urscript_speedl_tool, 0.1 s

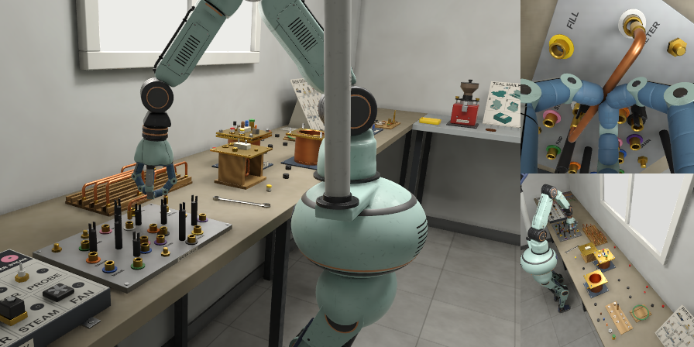R -246 386 1076, -6 100 1, 88 6 -48, 2, tips 0 -12 131, 5 5 132, -5 5 132. Base. Camera 1306, 1 28 96, 100 -5 0

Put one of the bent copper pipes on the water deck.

speedl(in_tool([-0.005, -0.002, 0.012, 0.02, -0.04, -0.04]), a=5)
rq_move(240)
set_thumb([0.000, 0.000, 0.000])
set_index([0.000, 0.000, 0.000])
set_middle([0.000, 0.000, 0.000])
set_base([0.000, 0.000, 0.00])
